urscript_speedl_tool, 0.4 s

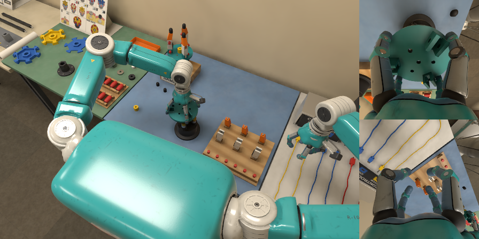R 400 708 364, -1 100 0, -91 -1 42, 46, tips 0 -30 123, 29 0 123, 0 29 123, -29 0 123. L -4 787 602, 0 100 0, 24 0 -97, 126, tips 0 69 124, 71 0 124, 0 -70 124, -69 0 124. Base. Camera 932, -2 82 57, 100 2 0

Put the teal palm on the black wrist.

speedl(in_tool([0.000, 0.000, 0.000, 0.00, 0.00, 0.00]), a=5) # right
rq_move(161) # right
set_thumb([0.000, 0.000, 0.000]) # right
set_index([0.000, 0.000, 0.000]) # right
set_middle([0.000, 0.000, 0.000]) # right
set_ring([0.000, 0.000, 0.000]) # right
speedl(in_tool([0.033, 0.035, 0.002, 0.00, 0.00, 0.00]), a=5) # left
rq_move(31) # left
set_thumb([0.000, 0.000, 0.000]) # left
set_index([0.000, -0.002, 0.000]) # left
set_middle([0.003, 0.000, 0.000]) # left
set_ring([-0.003, -0.002, 0.000]) # left
set_base([0.000, 0.000, 0.000])
